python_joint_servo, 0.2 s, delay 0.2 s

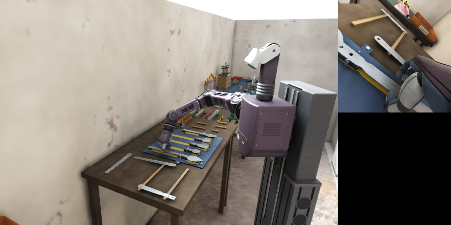R joints 62 77 -83 100 111 -45 -52, 426 -286 845, -3 2 -100, 50 87 0, 20, tips 13 16 90, 14 62 91, 6 37 60, -9 34 53, -18 33 47. Torso joints 646. Base. Camera 452 850 1462, -3 -95 -32, -100 3 1
arm.servo_j([1.086, 1.336, -1.456, 1.750, 1.939, -0.784, -0.906])
arm.gripper.move(0.020)
arm.move_thumb(0.013, 0.016, 0.090)
arm.move_index(0.014, 0.062, 0.091)
arm.move_middle(0.006, 0.037, 0.060)
arm.move_ring(-0.009, 0.034, 0.053)
arm.move_little(-0.018, 0.033, 0.047)
torso.move(0.646)
base.move(0.000, 0.000, 0.000)

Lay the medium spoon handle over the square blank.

arm.servo_j([1.197, 1.307, -1.450, 1.746, 1.890, -0.845, -0.744])
arm.move_thumb(0.013, 0.017, 0.090)
arm.move_middle(0.006, 0.036, 0.061)
arm.move_ring(-0.009, 0.034, 0.055)
arm.move_little(-0.018, 0.033, 0.048)
